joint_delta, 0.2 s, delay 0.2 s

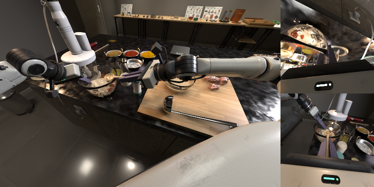R joints 88 67 -90 133 -129 32 42, 491 -88 133, 63 64 -43, 71 -70 0, 10. L joints 80 36 -75 94 64 -66 50, 631 96 63, 54 -30 -78, 22 95 -21, 11. Torso joints 353. Base. Head -22 47. Camera 144 -30 402, 63 -26 -73, -38 -93 0

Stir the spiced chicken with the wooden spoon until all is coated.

R506512497507520503484491 L496503505495513506496489 B500500500
